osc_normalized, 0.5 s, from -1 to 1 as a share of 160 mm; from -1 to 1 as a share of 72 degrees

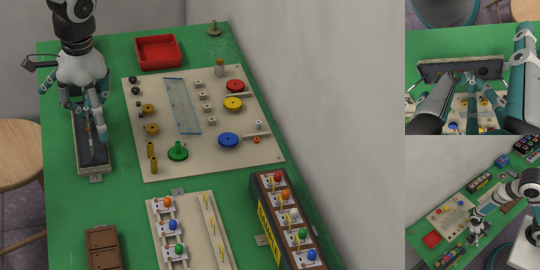R 422 78 59, 0 0 -100, 98 22 0, 8, tips 0 -12 147, 106 -34 135, 7 9 147, -7 9 148, -101 -33 138. Base. Camera 64 -922 904, 41 63 -66, 85 -53 1

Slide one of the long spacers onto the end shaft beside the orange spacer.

[0.005, -0.001, -0.123, 0.000, 0.000, 0.000, 1.00, 0.000, 0.000, 0.000, 0.000, 0.000, 0.000, 0.000, 0.000, 0.000, 0.000, 0.000, 0.000, 0.000, 0.000, 0.000, 0.000, 0.000, 0.000]
